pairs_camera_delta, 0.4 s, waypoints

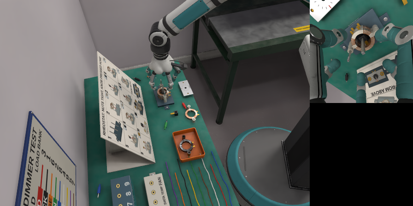R 36 -98 1061, 8 61 79, -98 21 -7, 78, tips 0 -47 146, 44 -15 147, 28 38 146, -28 38 146, -44 -15 147. Camera 884, -7 -62 -78

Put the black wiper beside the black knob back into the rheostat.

position x=+2 y=-27 z=+8 grip=-10 thumb thumb_x=+0 thumb_y=+7 thumb_z=+0 index index_x=-7 index_y=+3 index_z=+0 middle middle_x=-4 middle_y=-5 middle_z=+0 ring ring_x=+4 ring_y=-5 ring_z=+0 little little_x=+7 little_y=+3 little_z=+0
